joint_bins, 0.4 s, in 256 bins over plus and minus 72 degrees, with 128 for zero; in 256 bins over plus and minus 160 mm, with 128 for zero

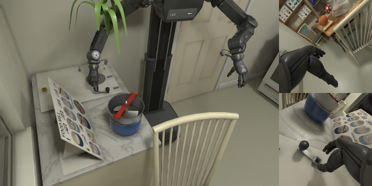R joints -51 30 32 82 91 -26 -54, 148 -555 61, 0 0 -100, 97 -24 0, 41, tips 12 13 104, 20 66 105, 5 66 105, -9 34 55, -18 33 50. L joints 48 44 -66 107 28 -72 62, 533 159 256, 0 0 -100, -100 0 0, 81, tips 13 10 103, 18 -89 104, 3 -89 105, -11 -90 102, -24 -88 86. Torso joints 937. Base. Camera 1179 -667 898, -70 28 -65, 33 94 6

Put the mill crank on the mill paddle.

132 127 127 124 129 128 124 130 128 128 128 128 128 128 128 128 128 128 128 128 128 128 128 128 128 128 128 128 128 128 255 128 128 128 128 128 128 128 128 128 128 128 128 128 128 128 128 128 128 128
